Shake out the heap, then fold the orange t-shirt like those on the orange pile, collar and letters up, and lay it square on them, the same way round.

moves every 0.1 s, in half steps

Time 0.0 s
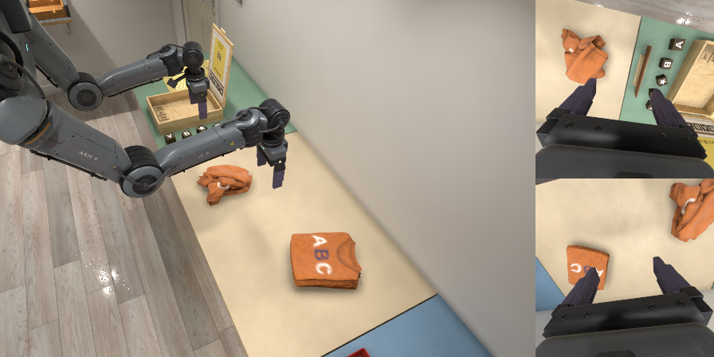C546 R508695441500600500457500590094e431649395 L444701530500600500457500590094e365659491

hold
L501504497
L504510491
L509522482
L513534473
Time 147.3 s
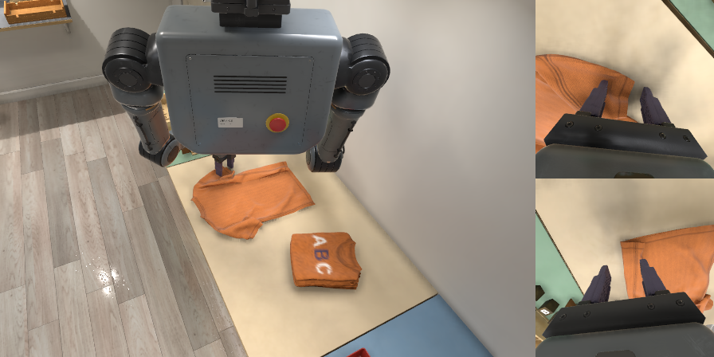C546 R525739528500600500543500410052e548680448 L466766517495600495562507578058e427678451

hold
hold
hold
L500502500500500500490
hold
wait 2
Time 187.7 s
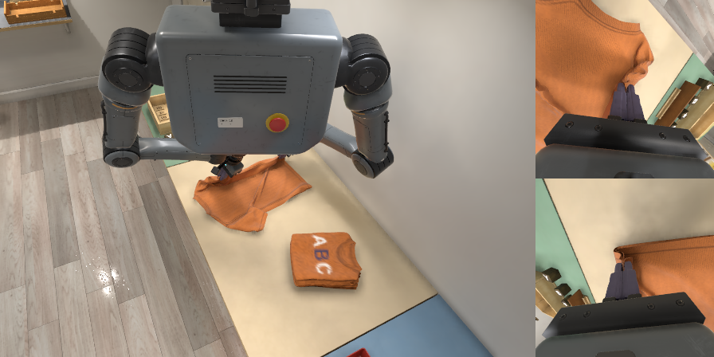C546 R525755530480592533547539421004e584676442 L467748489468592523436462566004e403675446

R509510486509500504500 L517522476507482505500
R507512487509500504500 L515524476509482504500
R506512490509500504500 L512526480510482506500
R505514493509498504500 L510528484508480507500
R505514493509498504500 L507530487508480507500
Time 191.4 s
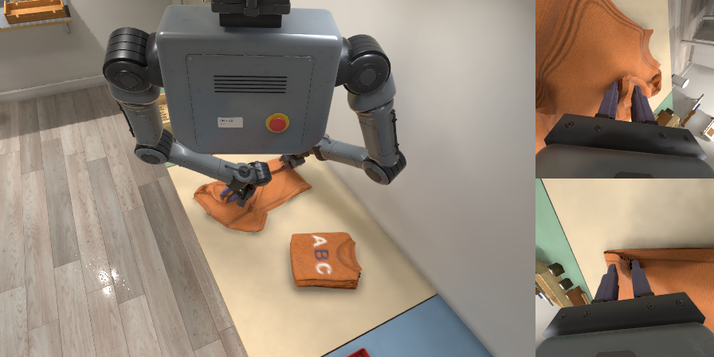C546 R528761526473585545545553428025e589675434 L470761476442579521426438527026e423678452

R504490491 L510494493
R511482483 L520484487
R516472474 L529472482
R517462468497498499506 L531464482499504494506
R517456468490498494500 L519458481498508483500
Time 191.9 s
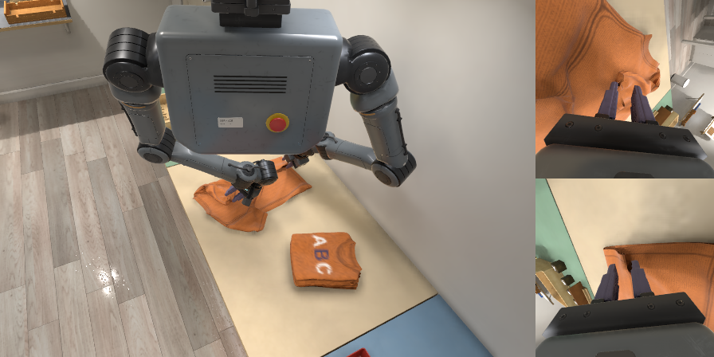C546 R531755520473585544545552427025e595672429 L476755473444580522425440528026e424677453

R511454474485500492513 L505454484496510475512
R509452477482500491500e501500497 L497452486494510471500
R511452478481500490519 L496450484493512470515
R509452482480500488500 L493448483493512470500
R506450486480500488506 L493448486493512470506
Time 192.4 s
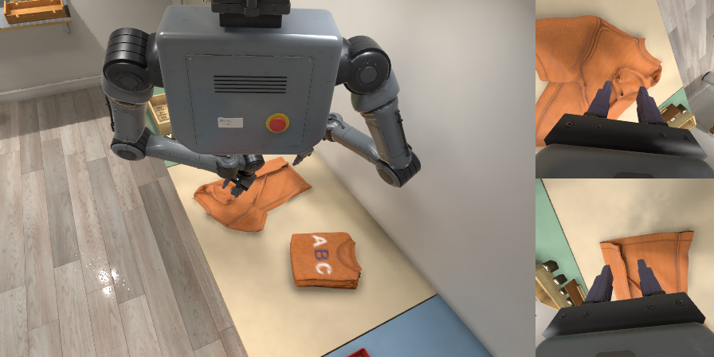C546 R534741513481593530549535420044e596671429 L476741468470593522416463539045e405674451

R504450491481500490500e446526539 L493450490492512472500
R498456496484500490503e466510574 L495456494492510477503
R496464505486498491500e518474612 L495466498490508485500
R496472509486498491500e560436640 L496474505489506492500
R505478502485500492500e566412644 L496478505490504494500e497506456
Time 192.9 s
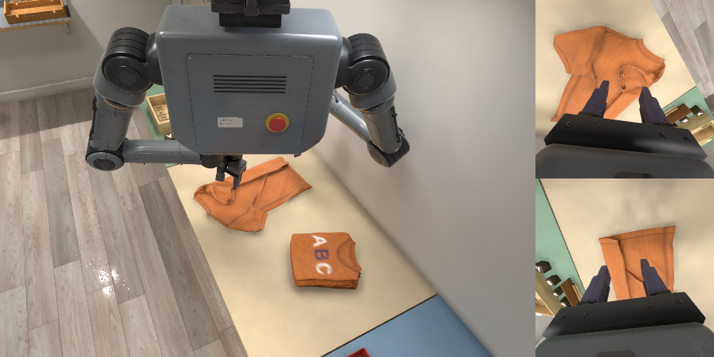C546 R533730513489598518552521417054e596668452 L475730467490598515414484549054e394673438

R508480498485502492500e548410626 L494476505490506494500e501506459
R504496507500502500500 L512506510505498502500e502498517 B501500499
Le501496536 B500500499
R500498504
hold
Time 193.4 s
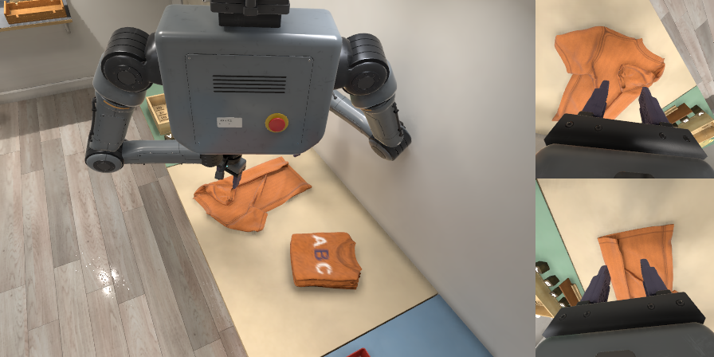C546 R533730512489598517551520417054e596667452 L474730467490598515415484549054e394673437

hold
B499501497
B494506484
B487514466
R497502495 L498500496 B480521451
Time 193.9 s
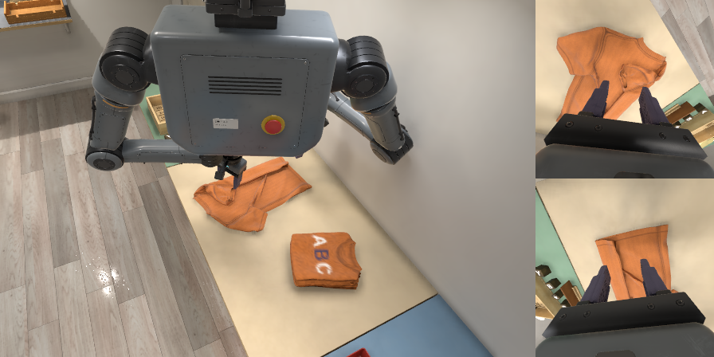C546 R536730508490598517547520414054e595667445 L475730466490598515417484553054e393673440

B477525442
B476526439
B478523444
B483518456
B490511473
